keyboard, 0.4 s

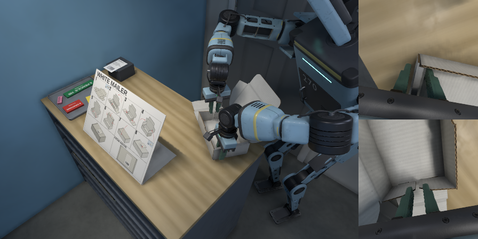R 149 766 830, -1 100 1, -97 -1 -23, 20. L 155 806 611, -10 99 -4, -21 1 98, 30. Base. Camera 836, -1 71 71, 100 2 0

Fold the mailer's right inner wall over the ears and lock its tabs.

R> z3 L> a4 r1 s2 k3 j14 x3
